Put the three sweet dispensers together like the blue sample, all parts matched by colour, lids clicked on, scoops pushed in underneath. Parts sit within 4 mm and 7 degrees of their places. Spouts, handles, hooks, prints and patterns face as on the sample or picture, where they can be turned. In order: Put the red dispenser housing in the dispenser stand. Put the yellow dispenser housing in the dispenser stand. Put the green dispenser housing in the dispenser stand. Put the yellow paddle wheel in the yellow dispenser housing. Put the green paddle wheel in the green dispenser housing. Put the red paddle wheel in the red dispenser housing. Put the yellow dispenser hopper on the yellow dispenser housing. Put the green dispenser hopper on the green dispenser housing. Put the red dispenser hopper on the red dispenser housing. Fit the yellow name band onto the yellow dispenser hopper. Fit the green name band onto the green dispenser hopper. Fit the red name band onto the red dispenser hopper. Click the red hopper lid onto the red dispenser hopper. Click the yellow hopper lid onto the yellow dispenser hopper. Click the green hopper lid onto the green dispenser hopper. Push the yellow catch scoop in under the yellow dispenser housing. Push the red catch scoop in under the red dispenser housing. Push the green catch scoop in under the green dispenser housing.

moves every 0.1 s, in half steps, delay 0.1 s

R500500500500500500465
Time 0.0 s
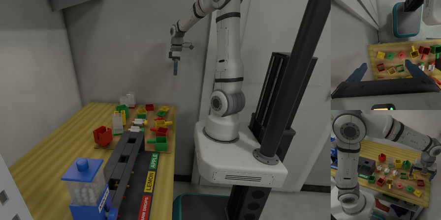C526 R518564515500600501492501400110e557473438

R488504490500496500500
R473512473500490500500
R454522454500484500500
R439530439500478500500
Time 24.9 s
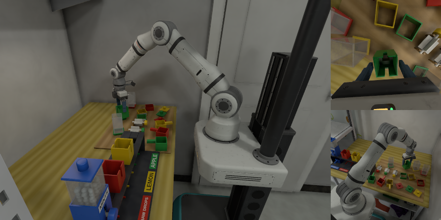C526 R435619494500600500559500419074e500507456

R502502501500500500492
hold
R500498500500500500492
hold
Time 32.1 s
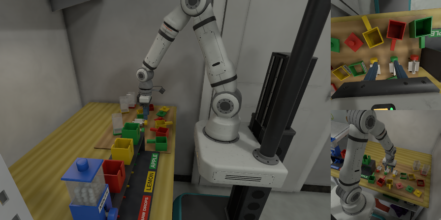C526 R477613459500600499493499400046e529479434

R488520557
R493510529
R496504511
hold
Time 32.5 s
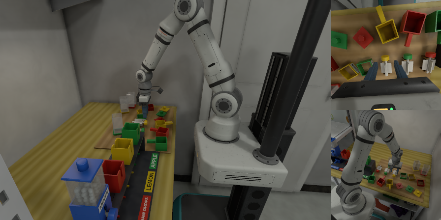C526 R475616469500600500493500400046e523484442

hold
R500522500500502500500
R502544501
R501552503
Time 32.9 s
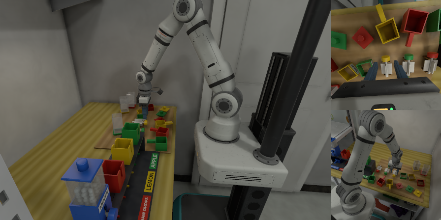C526 R475619470500600500492500400046e522484443

R502546501
R503540499
R500536500500500500492
R500524500
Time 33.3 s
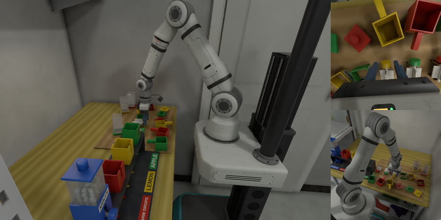C526 R475629470500600500492500400046e516489446

R500512500
hold
R500500500500500500492
R500500500
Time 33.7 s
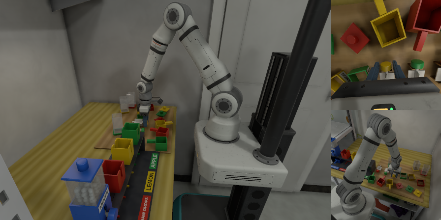C526 R475631470500600500492500400031e513491448

R500500500500500500492
hold
hold
R500472500
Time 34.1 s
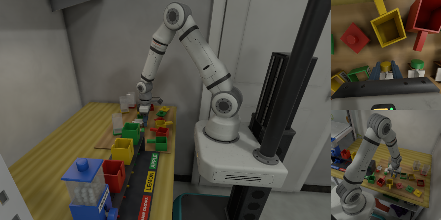C526 R475631470500600500492500400029e513491448

R500440500500500500492
R501410498
R500396494
R500392479
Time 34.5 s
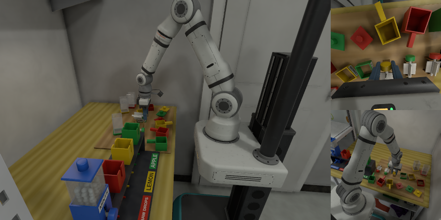C526 R475617469500600500492500400029e521486444

R500396460
R501410437
R501426416
R501448402500500500500
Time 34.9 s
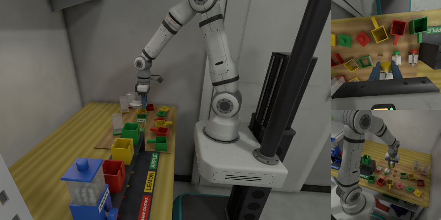C526 R475597459500600500492500400029e535476432

R502464394
R501472389
R502476387
R500476387
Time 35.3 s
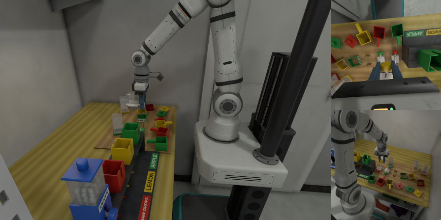C526 R476589437500600501492501400029e545472422

R500478387
R502478387
R502476387
R500476387
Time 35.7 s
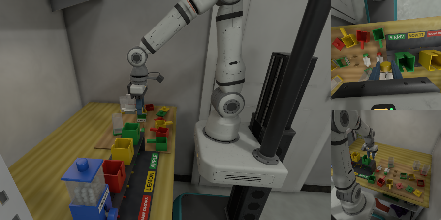C526 R476584413500600501492501400029e551471417

R500478387
R501480385
R501484385500500500500
R499498389
